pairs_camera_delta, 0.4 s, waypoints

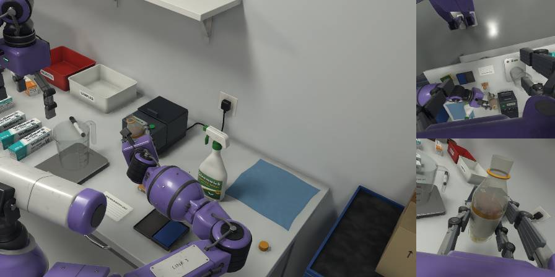R -227 -3 1416, -18 -35 92, 94 -33 7, 53. L -419 -78 1026, -11 79 60, -81 -42 41, 128. Camera 1071, 11 -79 -60

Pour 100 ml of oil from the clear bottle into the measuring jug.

R: position x=-69 y=-44 z=+30 rotation rx=+4.7 ry=+10.5 rz=-13.1 grip=-9 | L: position x=+0 y=+0 z=+0 rotation rx=-0.1 ry=+0.1 rz=-0.1
